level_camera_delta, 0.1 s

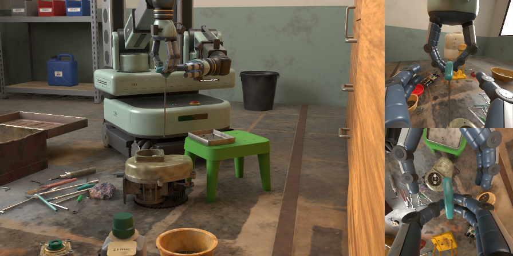R -87 125 1465, 0 100 1, 71 1 -71, 10, tips 0 -14 144, 12 13 146, -12 13 146. L -59 133 1494, -67 0 -74, -74 0 67, 106, tips 0 63 146, 12 -61 147, -12 -60 147. Camera 585, 0 21 98, 100 0 0

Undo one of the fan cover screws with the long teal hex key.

R500500500500500500490t500527485i500478489m500478490 L504500503500500500499i500500500m500500500
